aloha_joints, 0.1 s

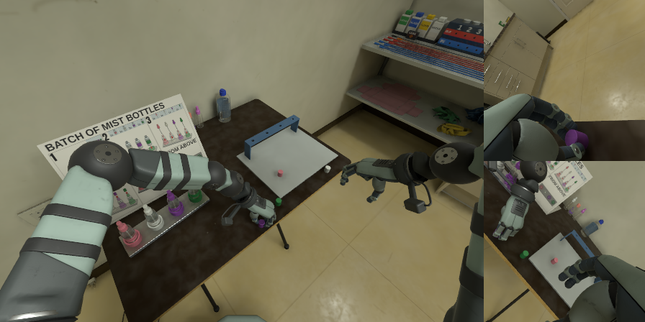R joints 144 -1 -49 120 -66 -10 -51, 437 -288 215, 0 1 -100, 78 63 1, 56, tips 12 5 105, 20 74 106, 5 74 105, -8 34 55. L joints 98 9 52 88 17 -17 -100, 444 -63 22, 1 1 -100, 12 99 1, 13, tips 13 -26 104, 20 -52 105, 5 -51 105, -8 -34 53. Torso joints 665. Base. Head 0 48. Camera 133 -1 660, 67 0 -75, 0 -100 0
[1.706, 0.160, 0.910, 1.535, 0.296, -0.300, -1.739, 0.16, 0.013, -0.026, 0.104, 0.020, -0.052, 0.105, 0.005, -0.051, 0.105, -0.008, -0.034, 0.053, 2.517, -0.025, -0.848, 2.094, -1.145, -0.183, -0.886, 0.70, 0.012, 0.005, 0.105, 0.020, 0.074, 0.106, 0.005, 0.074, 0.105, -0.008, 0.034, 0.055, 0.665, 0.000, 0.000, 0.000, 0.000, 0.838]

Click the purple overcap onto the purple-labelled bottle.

[1.708, 0.161, 0.910, 1.537, 0.297, -0.301, -1.739, 0.00, 0.015, -0.039, 0.099, 0.019, -0.044, 0.103, 0.005, -0.045, 0.103, -0.008, -0.034, 0.051, 2.518, -0.025, -0.848, 2.094, -1.145, -0.183, -0.886, 0.70, 0.013, 0.005, 0.104, 0.020, 0.074, 0.106, 0.006, 0.074, 0.105, -0.008, 0.034, 0.055, 0.665, 0.000, 0.000, 0.000, 0.000, 0.837]
